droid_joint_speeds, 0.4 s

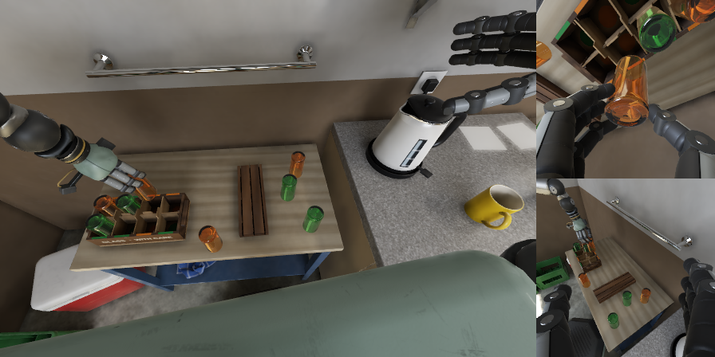R joints 70 135 -50 136 -15 52 -171, 353 -326 544, 57 69 -44, 79 -61 7, 126, tips 0 -75 145, 23 74 147, 0 74 147, -23 74 147. L joints 105 64 -111 108 -64 8 -4, 529 298 203, 16 -25 -95, 76 64 -4, 45, tips 0 33 144, 23 -21 147, 0 -30 147, -23 -15 146. Torso joints 753. Base. Camera 122 -13 708, 55 -10 -83, -19 -98 0

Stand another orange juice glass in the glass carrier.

[0.00, 0.00, 0.00, 0.00, 0.00, 0.00, 0.00, 0.00, 0.000, 0.000, 0.000, 0.000, 0.000, 0.000, 0.000, 0.000, 0.000, 0.000, 0.000, 0.000, -0.02, 0.13, 0.00, 0.12, 0.00, -0.05, -0.07, 0.76, 0.000, 0.000, 0.000, 0.000, 0.000, 0.000, 0.000, 0.000, 0.000, 0.000, 0.000, 0.000, 0.001, 0.000, 0.000, 0.000]
